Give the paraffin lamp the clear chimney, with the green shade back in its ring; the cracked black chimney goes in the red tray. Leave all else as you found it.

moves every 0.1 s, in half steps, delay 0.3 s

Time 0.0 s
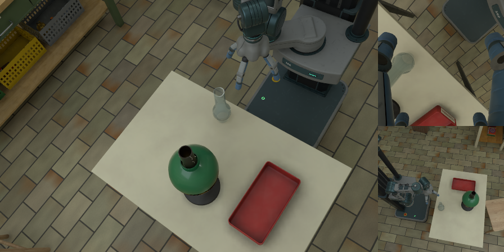C564 R519767427500600500582500443161t500407658i593500658m500593658r407500658e542711491

hold
B500500496
B500500484
B500500467
R498500502 B500500452
B500500442
B500500435
B500500432
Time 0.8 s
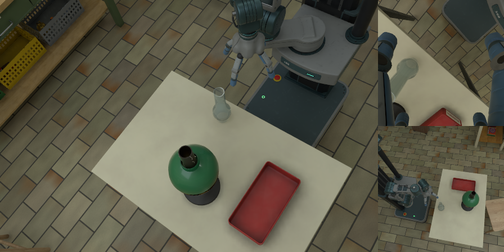C564 R513767433500600500577500436161t500407658i593500658m500593658r407500658e541711495

R500500502 B500500432
B500500436
B500500443
B500500454
R500500498 B500500469
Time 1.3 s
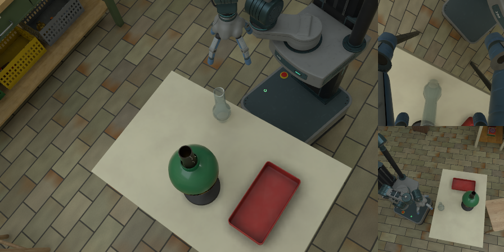C564 R499767455500600500558500419161t500407658i593500658m500593658r407500658e542711507

B500500485
R501500496
hold
hold
hold
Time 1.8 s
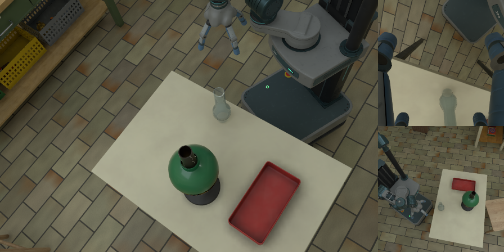C564 R495768464500600500550500413161t500407658i593500658m500593658r407500658e543711511

R497494485491514502500t500507500i493500500m500493500r507500500e484498509 B500500500
R493488466483528503500t500512500i488500500m500488500r512500500e478496510
R490484451473540501500t500511500i489500500m500489500r511500500e481498504
R487482434466552497500t500511499i490500499m500490499r510500499e491498502
R485480423461560492500t500511500i489500500m500489500r511500500
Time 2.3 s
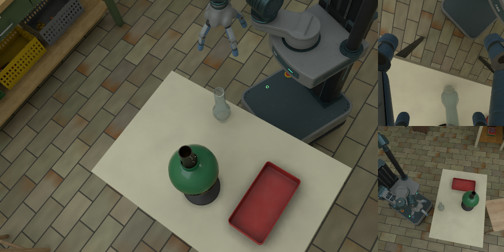C564 R494766460499600494541495409154t500414658i587500658m500587658r413500658e540711512

R484474419456566487500t500511500i489500500m500489500r511500500
R485474417455568482500t500505500i489500500m500489500r511500500
R485474417456568478500t500504500i496500500m500496500r504500500
R483472417457568472500t500504500i496500500m500496500r504500500
R483474417458566469500t500504500i495500500m500495500r505500500
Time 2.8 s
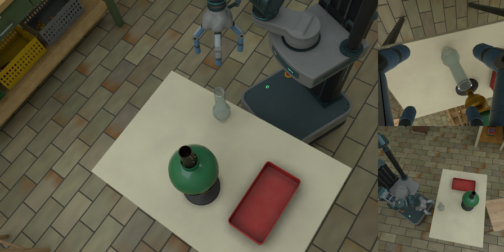C564 R490760439495592462485462409121t500430658i570500658m500570658r430500658e539711512

R482476419458564465500t500515500i476500499m500476499r524500499
R484474419459562463500t500506500i491500500m500491500r509500500
R485474417457560460500t500497500i504500500m500504500r496500500
R485474417458558458500
R484476419458558454500
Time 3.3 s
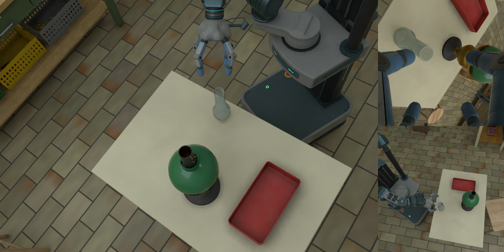C564 R486753416488576436427450454093t500442658i554500658m500554658r446500658e538711510

R484476419457556452500
R486476419457554452500
R486474419457552452500
R485474417457552452500
R485476417455550450500
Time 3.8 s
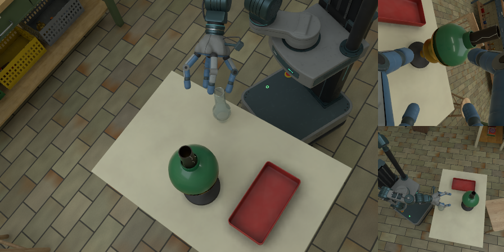C564 R482746394478555420403483516111t500434658i565500658m500565658r435500658e536711505

R487476417453548449500
R486476419455546452500
R489478428460540459500
R492484441464534466500
R493486456469528473500
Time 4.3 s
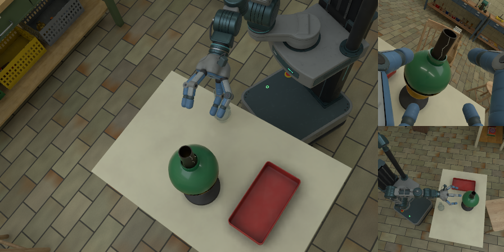C564 R477739371461536415425540552112t500434658i565500658m500565658r435500658e532711492

R493488464475520481500
R496494479486512489500
hold
R500498500
hold
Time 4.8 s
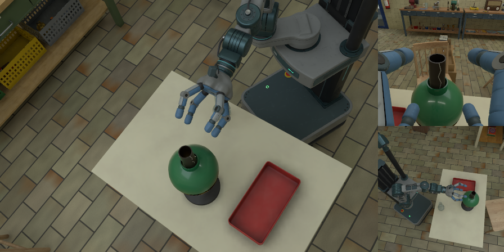C564 R475735360450526417449568552112t500434658i565500658m500565658r435500658e532711481

R498502498
R496512489t500507500i490500500m500490500r510500500
R490524478t500502500i498500500m500498500r502500500
R484536462t500510500i485500499m500485499r515500499
R480542451t500498500i503500500m500503500r497500500e481514447
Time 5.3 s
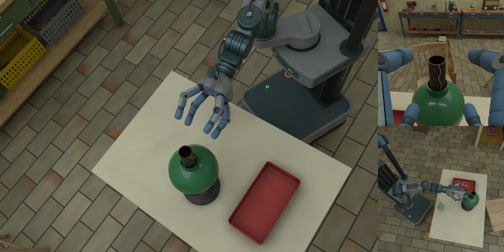C564 R475736359450526418449569552108t500436658i563500658m500563658r437500658e531711480

R477540446e477518442
R474534450i508500500m500508500r492500500
R473526451
R477518456
R480510467
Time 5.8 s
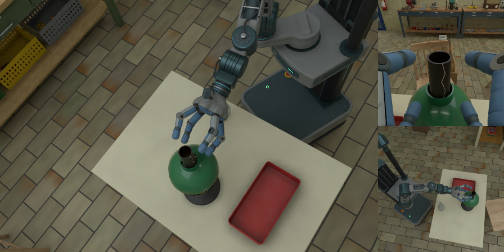C564 R469746346450526418449568553106t500437658i562500658m500562658r438500658e527715466

R486506479
R492504488
hold
hold
hold
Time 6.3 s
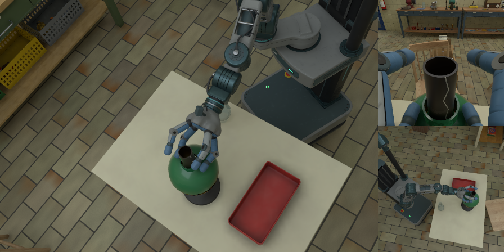C564 R464749338450526418449568552108t500437658i563500658m500563658r437500658e524718457

Rm500489500r511500500
Rm500488501r512500501
Rm500489501r511500501
Rm500490501r510500501
Rm500489500r511500500
Rm500488500r511500500
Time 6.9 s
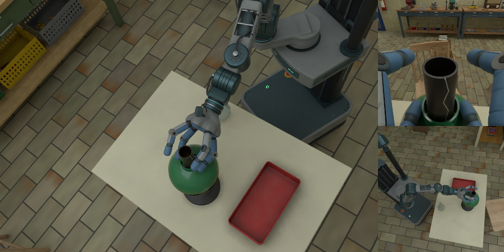C564 R464749338450526418449569552097t500437658i563500658m500553658r447500659e524718457

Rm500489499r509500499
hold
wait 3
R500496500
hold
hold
